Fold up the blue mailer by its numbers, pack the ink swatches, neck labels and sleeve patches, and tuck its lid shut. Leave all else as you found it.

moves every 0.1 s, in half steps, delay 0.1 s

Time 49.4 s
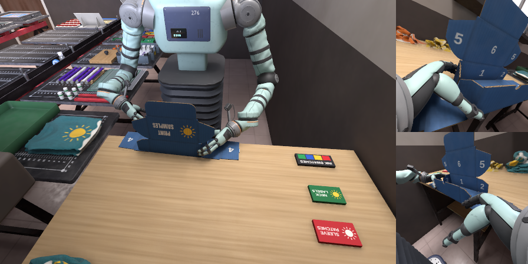C540 R442633433576562519524500403081t513490603i517587605m503590605e404616519 L498635393410542511517512598081t514518600i518402599m505405603e577614475

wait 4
R500498500
hold
hold
R505504497499502502500
R510508490499504502500
R504506473
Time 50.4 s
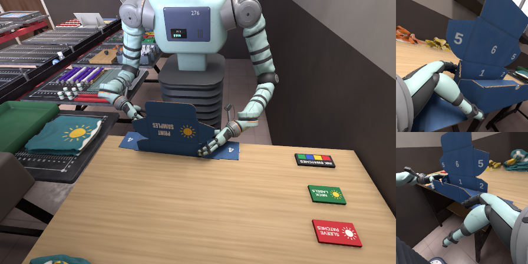C540 R443634432577561517522500402081t513490603i517587605m503590605e406617519 L498635393410542511517512598081t514518600i518402599m505405603e577614475

R497502456
R498498458 Lt499489503i499504501m498508501
R503498464
R511498470
R514498476
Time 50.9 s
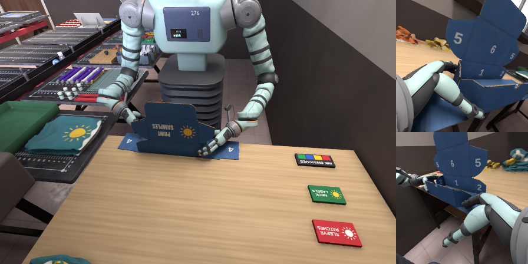C540 R444635423577561516521500402081t513490603i517587605m503589606e406618510 L498635393410542510516512598081t516517600i518402599m504405602e577614475

R518498481i500504499e518506481 Lt497490503i500504502m499509502
R521498483i501505498
R519498489i501506498
R518498494i501507498
Ri501507498 Lt496491503
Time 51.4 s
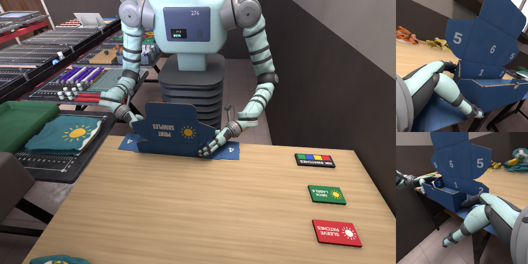C540 R448635418577561516521500402081t513490603i517586605m503590605e409619505 L498635393410542510516512598081t515516600i518401598m504404602e577614475

R502496501
R488496506i502504499
R471496507i502503499
R446494497i501500500
R427494482i500498501
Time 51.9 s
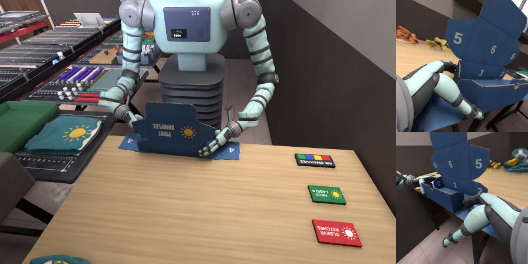C540 R446635418577561516520500402081t513489603i518592603m503590605e408618506 L499635393410541510516512598081t514517600i518401598m504405602e577614475

R434494460i499497501e467484455
R452498438500498500500e480486432
R468500425500496503500e486482415
R485502423500496503500
R522498453
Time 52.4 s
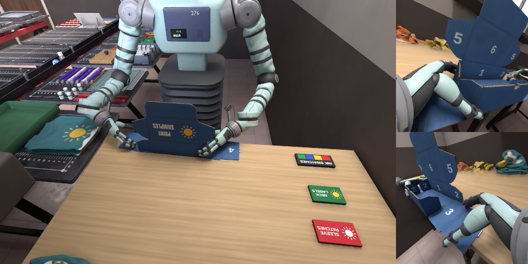C540 R431635404577561518523500403081t513489603i518589604m503590605e400614491 L498635393410542510517512598081t514517600i518402598m504405602e577614475

R553494494
R544494525
R521498540
R513500538
R515500533
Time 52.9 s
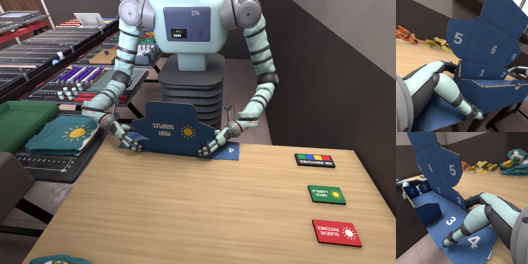C540 R438635403576562518523500403081t513489603i517590604m503590605e403615490 L498635393410542511517512598081t513517599i519402599m504405602e577614475

R522500528i501498501
R525498523i501497501e517510517
R527498517
R527498511500498500500i501496501
R523498506i502497501
